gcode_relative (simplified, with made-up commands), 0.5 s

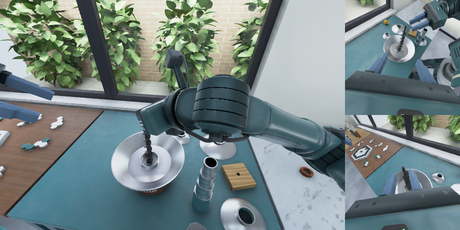R 388 113 324, 56 66 -50, 76 -65 1, 32. L 318 312 374, 36 -69 -63, -89 -46 0, 76. Base. Head 8 36. Camera 116 13 524, 80 12 -59, 14 -99 0

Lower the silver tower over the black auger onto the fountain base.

T1 G91 G1 X-23.5 Y-49.7 Z5.9 A-4.6 B2.1 C4.7 S66.3
